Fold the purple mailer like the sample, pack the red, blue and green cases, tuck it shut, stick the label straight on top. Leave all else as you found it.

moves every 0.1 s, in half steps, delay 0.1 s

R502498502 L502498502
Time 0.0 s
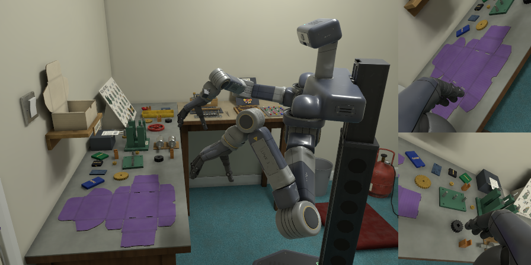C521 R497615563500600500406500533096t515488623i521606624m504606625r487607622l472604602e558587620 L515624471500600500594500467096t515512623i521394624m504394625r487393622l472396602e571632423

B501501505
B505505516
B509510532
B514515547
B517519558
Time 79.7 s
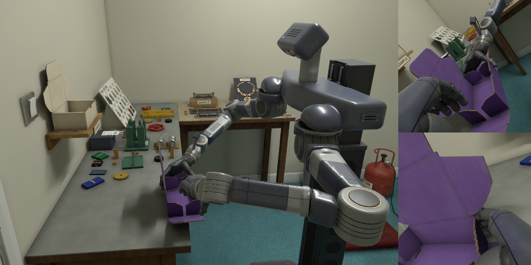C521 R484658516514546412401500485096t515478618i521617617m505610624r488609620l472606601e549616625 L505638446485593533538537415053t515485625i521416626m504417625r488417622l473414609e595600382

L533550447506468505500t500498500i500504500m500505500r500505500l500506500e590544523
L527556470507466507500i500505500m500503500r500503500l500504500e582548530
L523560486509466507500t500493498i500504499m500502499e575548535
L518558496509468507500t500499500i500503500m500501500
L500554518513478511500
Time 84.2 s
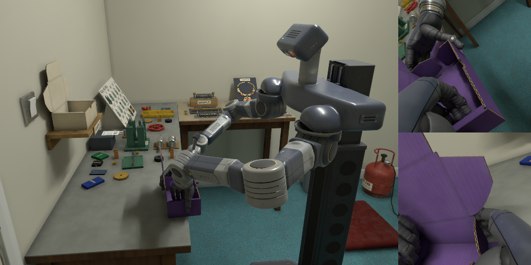C521 R484658516514546412401500485096t515478618i521618617m505610624r488610620l472606601e548616625 L494659479501600495514495401025t516470623i521430625m504429625r488432622l472430609e542589398

L503500492508500503500t500492499i500508499m500503500r500502499l500502500
L503498492506500501500t500492498i499509498m500504499r500503499l500502500
L503498494504500500500t501491497i499510497m500504499l500503500
Lt501490497i499511497m500504499l500503500
L502498500t501489496m500504499
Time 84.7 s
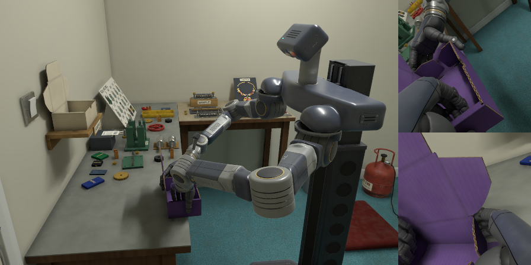C521 R484658516514546412401500485096t515478618i521617617m505610624r488610620l472606601e548616625 L494659478500600500514500401018t515466623i521433625m504433624r488434621l472434609e545592396

Lt501488496r500502500
Lt502486496i500511497m500504499
hold
Lt502484495i500512497m500504499r500503499
Lt502482494i500513497m500505499l500501500
Lt502481493i499514496
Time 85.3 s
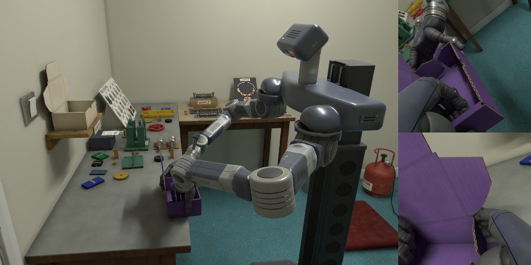C521 R484658516514546412401500485096t515478618i521617617m505610624r488610620l472606601e548616625 L494659478500600500514500401017t515466623i521434625m504434625r488435621l472435609e545592396

Lt502480492i499515495m500506498l500502500
Lt502479492i499516495m500507498
Lt502478492
Lt503477491i500516495
Lt503475490i500517494m501507497r500503499l500501500
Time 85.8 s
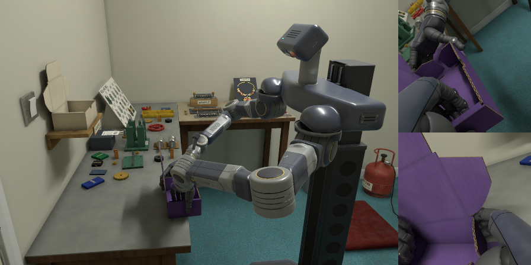C521 R484658516514546412401500485096t515478618i521617617m505610624r488610620l472606601e548616625 L494659478500600500514500401015t515465623i521436625m504435625r488436621l472437609e545592396

Lt503474489i499517494m501508497
hold
hold
Lt503480492i500514495m500505499l501502500
hold
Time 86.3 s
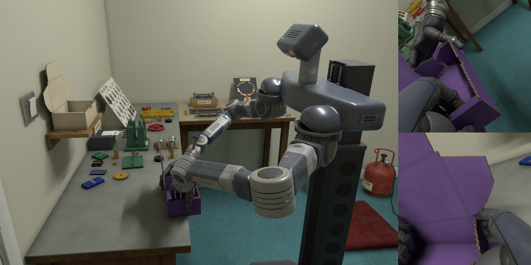C521 R484658516514546412401500485096t515478618i521618617m505610624r488609620l472606601e549616625 L494659478500600500514500401004t515459622i521440624m504440624r488439620l473439609e545592395

Lt503480491i500515495
Lt503478490i499516494m500507497l500502500
hold
L500498502
R502500498500504500500 L496498502500504500500
R502500498500508500500 L490498499500508500500
R502498496500512500500 L484498498500512500500
R502500496500512500500 L480500498500514500500
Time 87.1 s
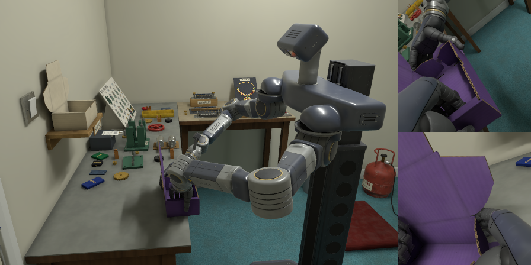C521 R484658516509546411400500490096t515478618i521618617m505610624r487610620l472606601e547613625 L491659477500600499508499400004t515460622i521441624m504441624r488439620l472441609e543594397

R502500498500510500500 L484500498502512500500
R502500498500508500500 L490500499502508500500
L498506502e491498507
L502512502e493498505
L502516500e495510506
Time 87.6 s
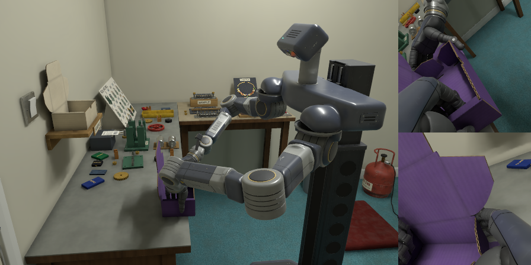C521 R483658516503546411400500496096t514478618i521618617m505610624r487610620l472606601e546610625 L489660477500600500502500400003t515460622i521441624m504441623r488439620l473441609e541595399

L502522500
L502528500
L502530500t504474488i500513495m500505499
L502530500
L502528500
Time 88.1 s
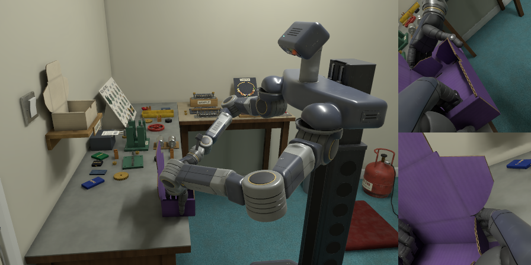C521 R483658516503546411400500496096t514478618i521618617m505610624r487610620l472606601e546611625 L489662477500600501502501400003t516460623i522442624m504441624r488439620l473441609e541597399

L504522500
R500498498
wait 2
Rm500499500 L504514500t502484494i499508498m500503499
Rm500499500 L502510500t500497499i500501500m500501500
Rt499499499i500501499m500501499r500501499l500501499 L502506500t500501500i500499500m500499500r500499500l500499500
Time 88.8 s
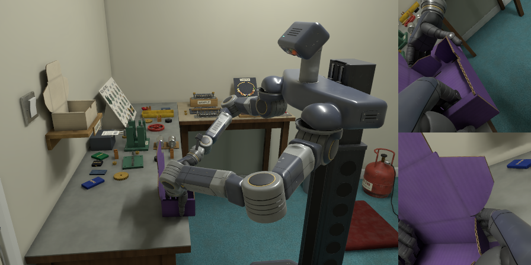C521 R483658516504546411400500496096t514478618i521618617m505610623r487610620l472606601e546611625 L488663477500600501502501400005t516461623i522441625m504441624r488439620l473441609e541598399

Rt501497498i500503497m500503498r500503498l500503498 L502502500500500500500t500502500i500498500m500497500r500497500l500497500
Rt500496498i500505497m500504498r500505497l500504497 L502498500t500503500i500497500m500496500r500495500l500495500
R502498502t499495497i500505496m500508495r500508495l500507494 Lt500508500i500493500m500493500r500493501l500492500
R504496522t498495497i500501499m500509494r500508495l500509492 L503498506498500500500t500520501i500484501m500486501r500488501l498484500
R504492545t501498498i500499501r500507495 L503498512494498499500t499520501i500484501m500485501r500487501l499485500
